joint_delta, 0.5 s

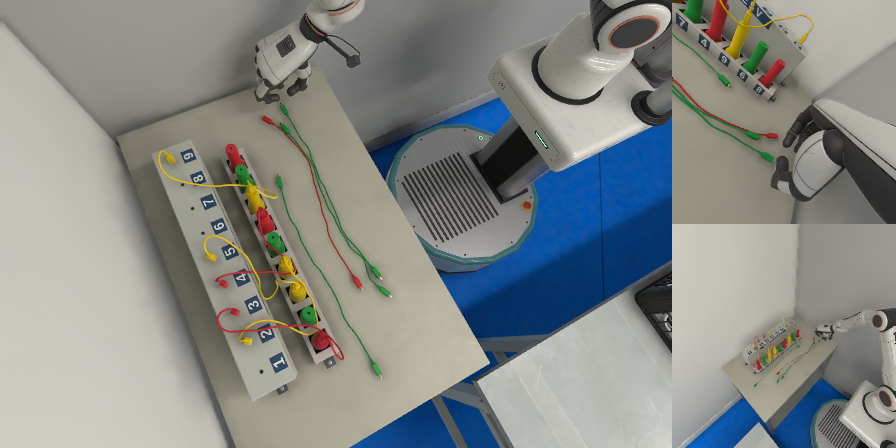R joints 34 42 102 -85 -19 63, 641 -311 54, 2 -11 -99, 100 0 2, 8, tips 24 46 154, 25 88 157, 9 62 106, -14 57 93, -30 55 85. Torso joints 580. Base. Camera 849 273 891, -20 -25 -95, -89 45 7

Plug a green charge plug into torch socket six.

R504561480594464386501t501500500i500500500m500500500r500501499l500500500 B500500500
